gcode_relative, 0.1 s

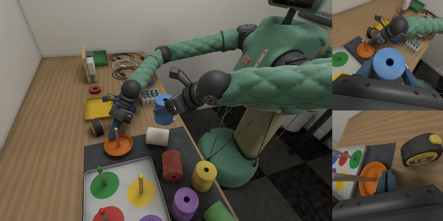R 887 304 27, 43 58 -70, 54 -78 -31, 4. L 683 353 218, 47 -52 -71, -74 -67 0, 70. Camera 773 789 592, -16 -73 -66, -99 15 8

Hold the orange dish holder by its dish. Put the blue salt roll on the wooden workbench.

T1 G91 G1 X0.0 Y0.0 Z0.0 A0.0 B0.0 C0.0 S0.4
T2 G91 G1 X-19.9 Y0.5 Z-9.2 A0.0 B-0.1 C1.3 S59.7
